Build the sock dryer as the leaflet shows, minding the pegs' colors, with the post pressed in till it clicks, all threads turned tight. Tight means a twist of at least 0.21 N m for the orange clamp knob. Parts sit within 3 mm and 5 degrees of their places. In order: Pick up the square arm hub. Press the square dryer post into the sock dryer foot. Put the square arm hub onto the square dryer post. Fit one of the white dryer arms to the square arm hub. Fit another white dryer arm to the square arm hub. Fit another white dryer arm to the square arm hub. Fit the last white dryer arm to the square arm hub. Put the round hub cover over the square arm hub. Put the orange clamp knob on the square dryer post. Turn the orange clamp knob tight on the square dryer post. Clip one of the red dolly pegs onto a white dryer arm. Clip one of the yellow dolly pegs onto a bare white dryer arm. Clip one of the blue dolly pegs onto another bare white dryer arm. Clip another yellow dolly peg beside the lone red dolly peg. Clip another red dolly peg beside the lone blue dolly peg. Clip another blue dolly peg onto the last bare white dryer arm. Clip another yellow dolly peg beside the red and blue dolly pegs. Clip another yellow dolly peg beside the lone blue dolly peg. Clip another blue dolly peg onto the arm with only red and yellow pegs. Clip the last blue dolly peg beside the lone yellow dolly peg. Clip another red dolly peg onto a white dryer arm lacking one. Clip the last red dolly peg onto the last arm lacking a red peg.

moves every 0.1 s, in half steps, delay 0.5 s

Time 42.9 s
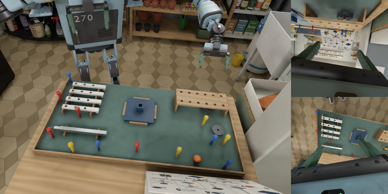C548 R455601416500600499594500534110e385580412 L593656436484538409598491480110e573608554

L501514496503496502500
L500508497503498502500
L500508497502498501500
hold
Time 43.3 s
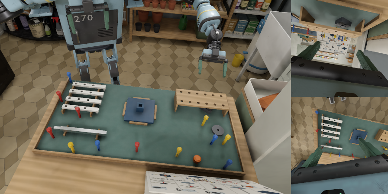C548 R455601416500600499594500534110e385580412 L593664434488542410599498486110e574610550

hold
hold
L502490521500500500487
L505480544
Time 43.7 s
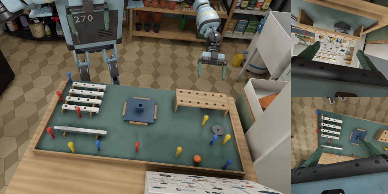C548 R455601416500600499594500534110e385580412 L593667433490544411599500489110e574611548

L509468567
L509464582
L510470580
L509484562
